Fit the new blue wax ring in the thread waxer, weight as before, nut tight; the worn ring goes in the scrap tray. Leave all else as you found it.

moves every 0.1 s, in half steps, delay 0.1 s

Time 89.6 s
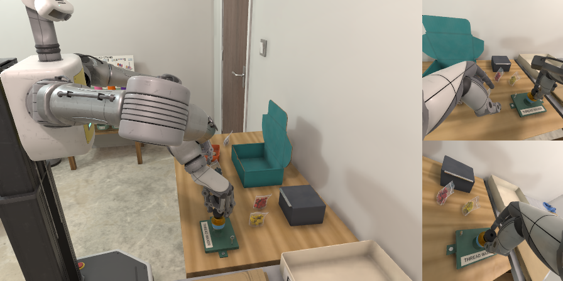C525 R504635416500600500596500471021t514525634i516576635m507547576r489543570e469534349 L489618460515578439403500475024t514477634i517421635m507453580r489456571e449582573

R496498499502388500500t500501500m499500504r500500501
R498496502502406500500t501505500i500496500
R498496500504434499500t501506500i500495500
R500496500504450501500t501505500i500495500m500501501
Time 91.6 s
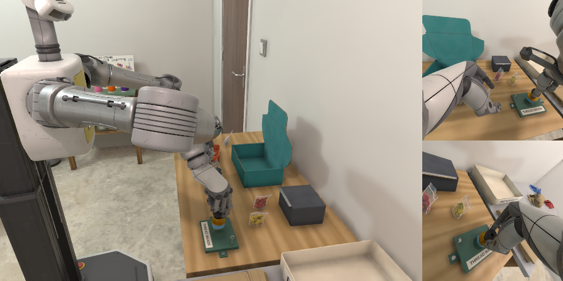C525 R504634416500600502554501416013t515530634i516571635m507548568r489546560e482544364 L489618460516578439403500475024t514477634i517421635m507453580r489456571e449581573

R496498499498614502500t502521493i503482494
R496498499500614502500t502521494i503483495e518522529 Le500498502
R496496499500614502500t502520495
R498496502500612502500t501510498i501492498
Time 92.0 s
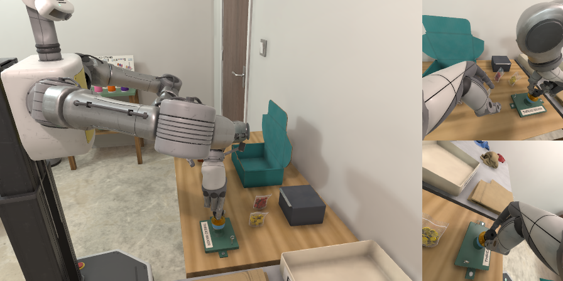C525 R504635415501600500474501404014t515529634i517571635m507549568r489546560e486550369 L489618460516578439403500475024t514477634i517421635m507453580r489456571e449581573

R498498502502612502500t500501500i499500500
R498496502502556502500t500499500i499500500
R498496502502466500500i500501500
R498498502500408500500t500500499e513476522
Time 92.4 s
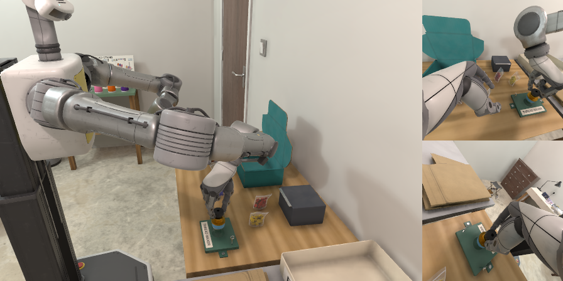C525 R504634415500600500429500430017t515527634i516573636m507549568r489546560e485552368 L489618460516578439403500475024t514477634i517421635m507453580r489456571e449581573

R497498504500388500500t500499500i500502500
R495498503500386500500t500497500i500504500
R496498499500386500500i500503500
R498496500500388498500i500501500m500499504r500499504
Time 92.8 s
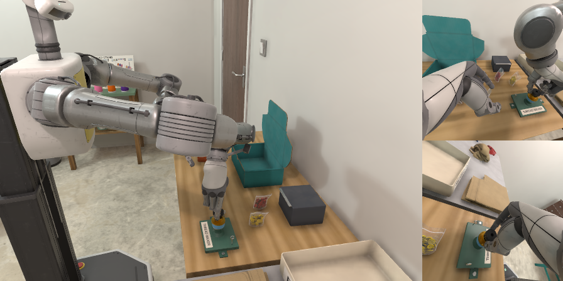C525 R504635415500600501502501400020t514525634i516576636m507549568r489546560e485546368 L489618461515578439403500475024t514477634i517421635m507453580r489456571e449581573

R498498502500388498500m500499506r500499506
R498496502500388500500m500500506r500499507e463458455
R496496501500388500500i500501500m500500507r500499506
R496496501500388498500m500501504r500499505
